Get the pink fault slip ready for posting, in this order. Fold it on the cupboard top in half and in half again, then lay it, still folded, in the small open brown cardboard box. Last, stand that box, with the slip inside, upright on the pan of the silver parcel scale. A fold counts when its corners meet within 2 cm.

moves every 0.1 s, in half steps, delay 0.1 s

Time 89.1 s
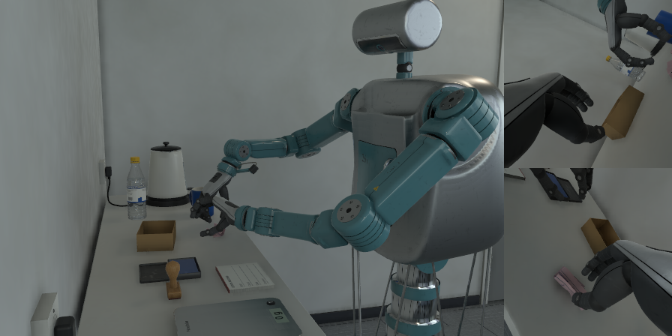C510 R473598622504600503418505443034t515522624i521571625m504571625e548547677 L466590576424558528540577450040t515480625i521426625m504426625e556567494

R499500508500510503500
R500502516497518505500
R501502520497522505500
R501502520497522505500
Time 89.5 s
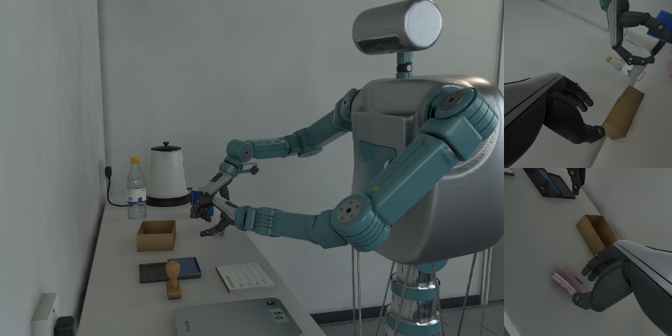C510 R473598625502600501412502452034t515522624i521571625m504571625e551546679 L466590576424558528540577450040t515480625i521426625m504426625e556567494

R500500513498514504500
hold
hold
R502506496498500507500t500501500i500499500 L505470465502494496500e492484455
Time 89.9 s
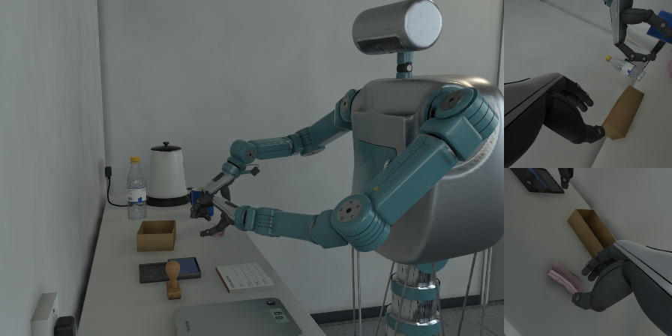C510 R473598626500600500409500458034t515522624i521571625m504571625e553546680 L466590576424558528540577450040t515480625i521426625m504426625e556567494

R505508491494500512500t501505500i500497500m500499500 L512442432502490490500e487466413
R510508487494500515500t500502500i500498500m500498500 L515432416501488489500e488452402
R508510488494500515500t500503500i500498500 L516434418501488489500e491448409
R507516492493500513500t500501500m500498500 L518438417503488488500e500448413
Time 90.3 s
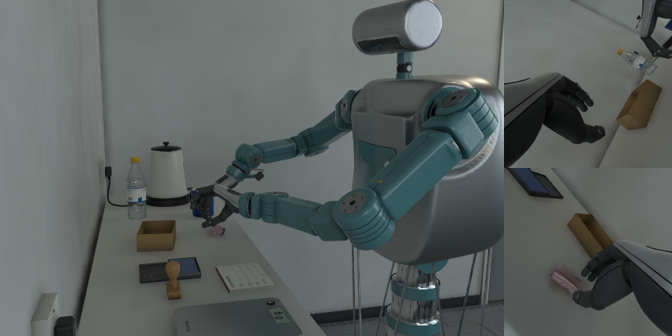C510 R474600624490599496410489458029t515525624i521569625m504570625e557547682 L469577560426563523549574455040t515481625i521426625m504426625e553558475

R507520492493500511500t500502500i500498500m500499500e515506503 L520442413503488488500e509448418
R505522493496500508500t500504499i500496499 L523446410501488489500e519450421
R504524499498500507500t500503500i500497500m500496500 L527452409501490489500e527452422
R503518500i500498500m500499500 L529458408502488490500e535454426
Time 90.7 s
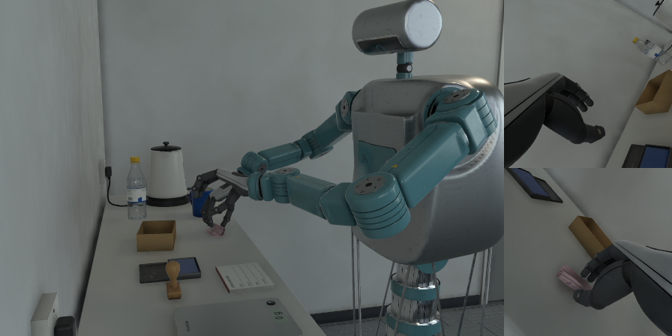C510 R475605623483598492411481458024t515528624i521566625m504568625e560549682 L474566540430570518559570460040t515481625i521426625m504426625e557547457

Rt500499500m500498500 L532462405502488490500e542452428
R500502500t500499500 L533466404503488488500
Rt500503499i500497499m500498499 L536472404503488488500
Rt500501500i500498500m500498500 L538474403501488489500
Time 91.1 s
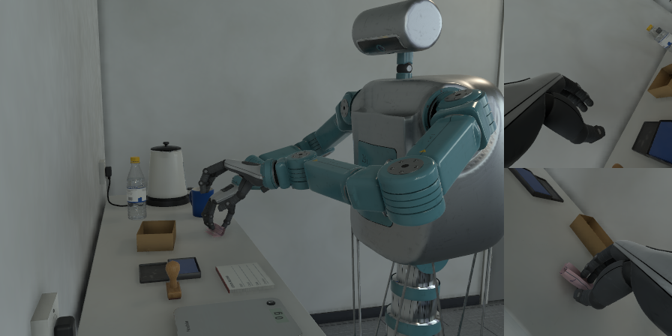C510 R475606623482598492411481458023t515528624i521565625m504566625e560550681 L481559522434574514567566466040t515481625i521426625m504426625e565540446

Rt500503500i500496500m500496500 L538476403502490490500
Rt500502501m500496501 L539476405502490490500e575450450
Ri500496500m500496500 L539476405501488489500e577446456
Rt500503500i500496500m500495500 L539476405501488489500e582450462
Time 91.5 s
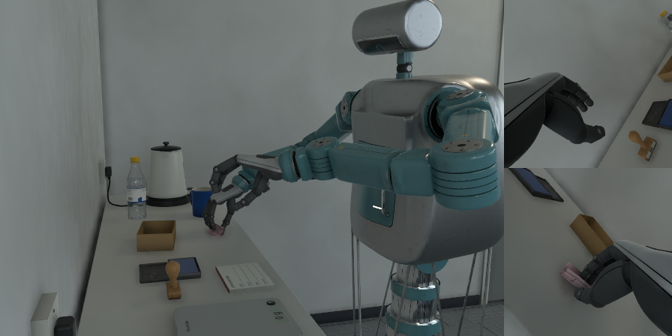C510 R475606623483598492411481458015t516531624i521561625m504562625e560550681 L490553498440579509575560474040t515481625i521426625m504426625e584527431

R500496500t500504500i500496500m500495500 L538478403501490489500
R496472498t499505500i500496500m500496500 L539478402502490490500
R489446496500502497500 L539476402502488490500
R474428487502506496500t500501500i500499500 L539476405501488489500
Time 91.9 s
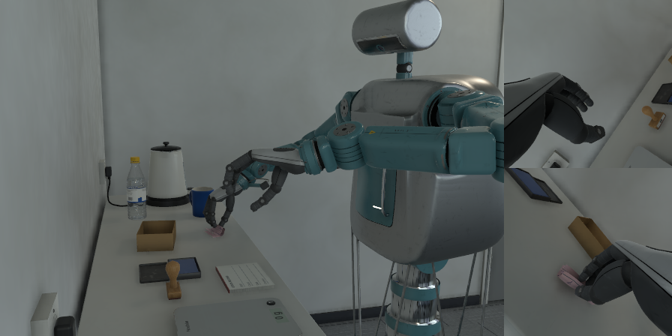C510 R474602623483598492411481459007t515535624i521557625m504557625e560548682 L498549480445583506581555480040t515481625i521426625m504426625e599521426

R458426480502512496500t501504498i500497499m500497499 L539478405501490489500
R441436471500518497500t500501500i500499500m500499500 L538478403502490490500
R429450462500520497500t500505499i500497499m500499499 L539478402502488490500
R421468453502520499500 L538478403501488489500
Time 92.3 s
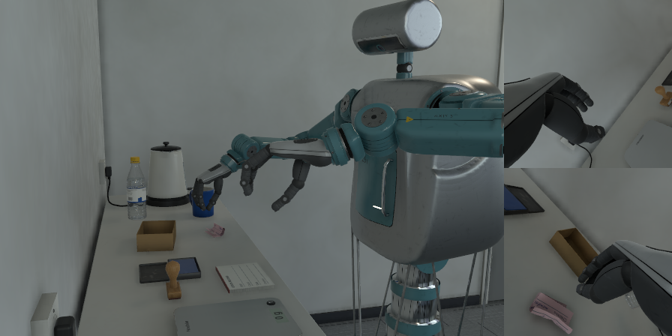C510 R464587618485599494407484468002t515538624i521554625m504555625e551550677 L507544459450587503586550488040t515481625i521426625m504426625e616515426

R416484447502520499500t500500501i500502501m500501501 L538478403501490489500
R415492445500520500500t500498501m500501501 L539478405501490489500
R416494444500520500500i500502501 L540478403502490490500
R418496446500520500500 L540478403502490490500e529500507
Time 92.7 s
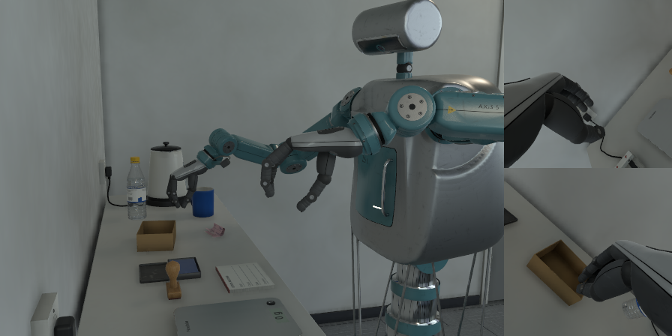C510 R444584605486599497402486484003t515538624i521556626m504556625e531557654 L516539435458591500591542497040t515481625i521426625m504426625e630511428

R420498449500518500500 L539478405501488489500e519506505
R451500468501512502500 L539476405501488489500
L535478410502490490500
R500502503 L525486444501494494500
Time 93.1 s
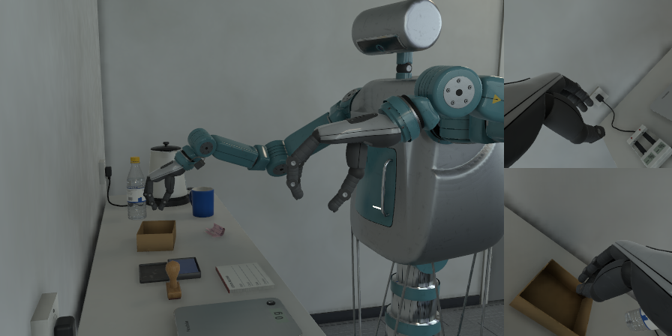C510 R433583598486599499401486492003t515538624i521556626m504556625e523555641 L525534414465594499594535505040t515481625i521426625m504426625e633512429

hold
hold
R500502500
hold
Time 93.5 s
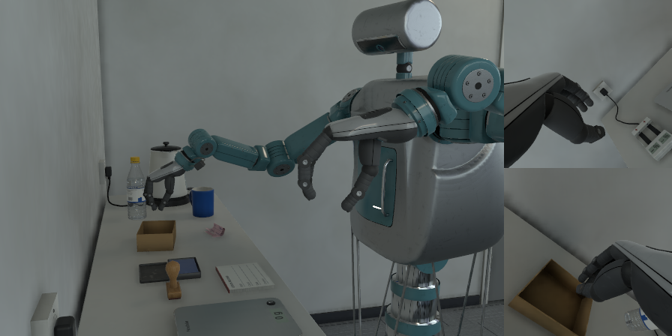C510 R433583598486599499401486492003t515538624i521556626m504556625e523555641 L526534412466594498594534505040t515481625i521426625m504426625e633512429

L500500500
R520504515500494500500t500497500i500503500m500502500
R557508539498486501500
R585508555500480503500t500495500i500505500m500505500
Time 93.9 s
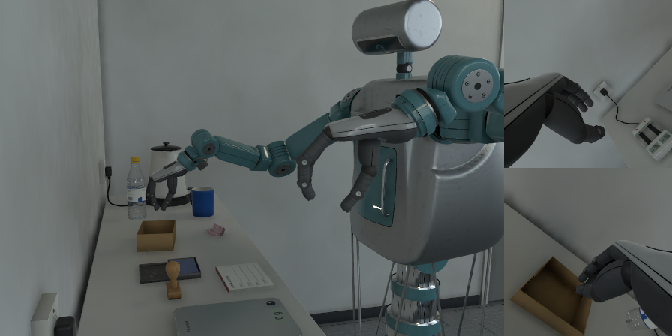C510 R438584602485599498402485488006t515536624i521558626m504557625e527557648 L526534412466594498594534505040t515481625i521426625m504426625e633512429

R596508559500478503500i500503500
R595510557498478501500t500496500i500504500m500505500
R595514557498476501500t500496500i500503500e582462606
R591526555498476501500t500496500i500504500m500504500
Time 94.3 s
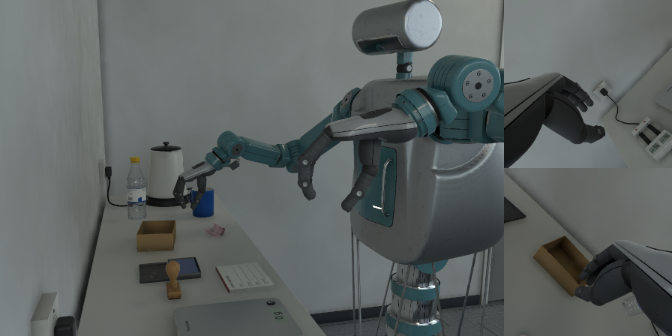C510 R456586613484599495405483474014t515532624i521561626m504562625e540557664 L526534412466594498594534505040t515481625i521426625m504426625e633512429

R583544549498478501500t500496500i500504500m500503500
R567560536498482501500t500496500i500504500m500504500
R547568524498488501500
R526564513500492500500
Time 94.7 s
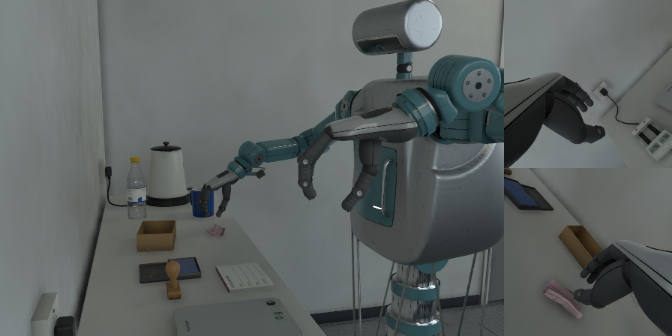C510 R472596621483598492410481460024t515528624i521566626m504566625e556547681 L526534412466594498594534505040t515481625i521426625m504426625e633512429

R511554507
R501536502500500500500
R500516500
hold
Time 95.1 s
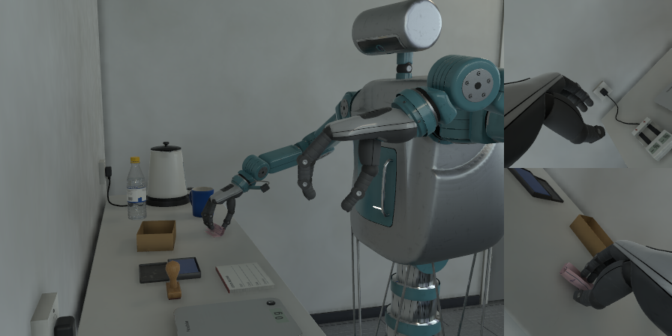C510 R475606623483598492411481458025t515527624i521567626m504567625e560550681 L526534412466594498594534505040t515481625i521426625m504426625e633512429

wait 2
Rt500506500i500494500m500495500
hold
Ri500494500m500495500
Rt500505500i500494500m500495500
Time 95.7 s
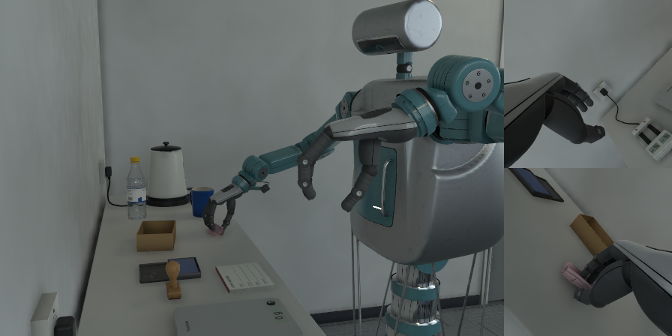C510 R475606623483598492411481458018t515531624i521563626m504564625e560550681 L526534412466594498594534505040t515481625i521426625m504426625e633512429

Rt500504500i500495500m500495500
Rt500504500m500495500
Rt500502499i500497499m500499499
Rt501506498i500494498m500498499
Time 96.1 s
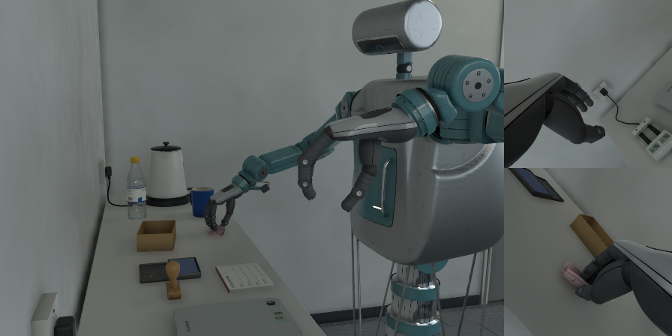C510 R475606623483598492411481458006t515536624i521557626m504557625e560550681 L526534412466594498594534505040t515481625i521426625m504426625e633512429

Rt501510497i499492498m500497499
Ri499493498
R499492498
R496478498502500499500i500495498
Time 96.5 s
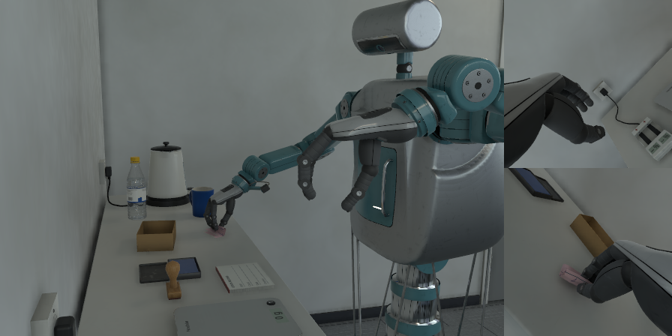C510 R475606623483598492411481458000t515539623i521553625m504555625e560549681 L526534412466594498594534505040t515481625i521426625m504426625e633512429

R494466499t501505499i500496499
R495462497502500499500t500504499i500497499
R496470498500500497500t500503499
R497484500t500502499i500498499
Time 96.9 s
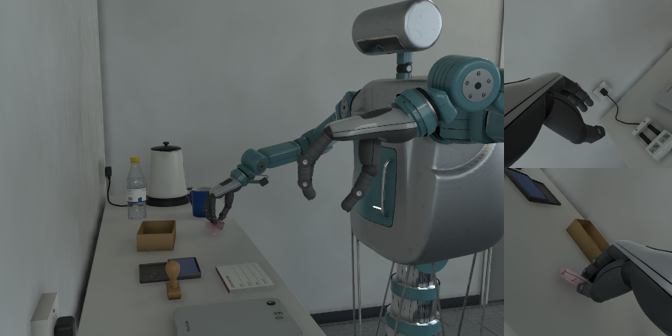C510 R474600622483598493411482458000t515539624i521553625m504555624e558547682 L526534412466594498594534505040t515481625i521426625m504426625e633512429

Rt500501500m500500501
Ri500499500
Rt500500501
hold
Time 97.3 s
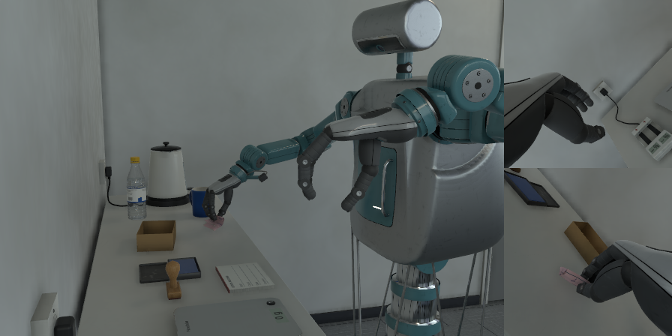C510 R473598622484598493411483458001t515538625i521553625m504555626e558546683 L526534412466594498594534505040t515481625i521426625m504426625e633512429

hold
Ri500498500
R489486496500504500500m500499500
R466456486500514503500t500502500
R444438475500522503500t500502499
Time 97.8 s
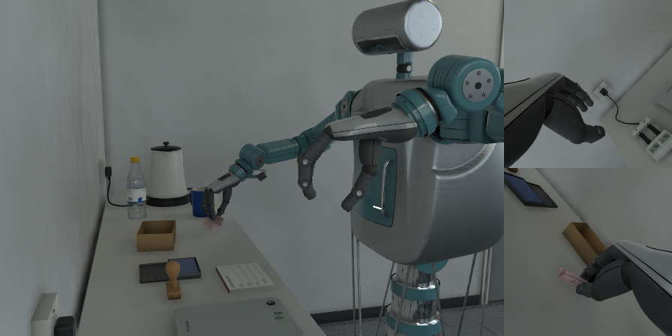C510 R470594621483598493409482462001t515538625i521553626m504555626e556548681 L526534412466594498594534505040t515481625i521426625m504426625e633512429

R433444464500524503500i500498499m500499499
R425462458500526503500
R418480453498528501500m500499500
R417494448498528501500i500498500
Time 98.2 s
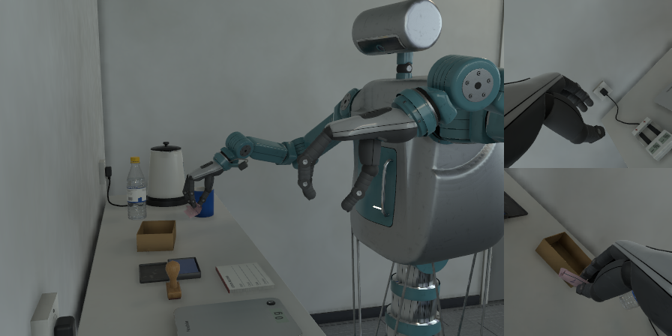C510 R454585613481598496404481481000t515538624i521552625m504554625e542557666 L526534412466594498594534505040t515481625i521426625m504426625e633512429

R418500446500528503500
R418502446501526504500
R416504447501526502500
R432504457501522502500
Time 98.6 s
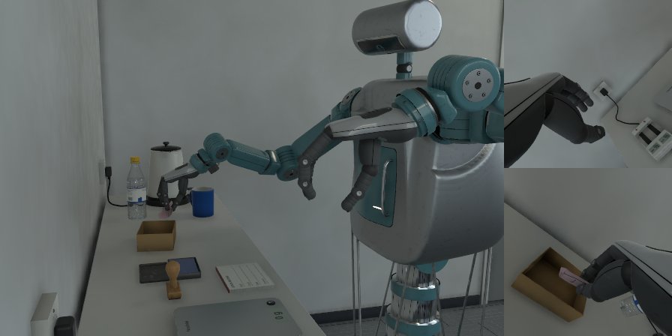C510 R439585603480598499402480498000t515538625i521552626m504554626e531561649 L526534412466594498594534505040t515481625i521426625m504426625e633512429

R467502478
R492502496
R500502503
hold
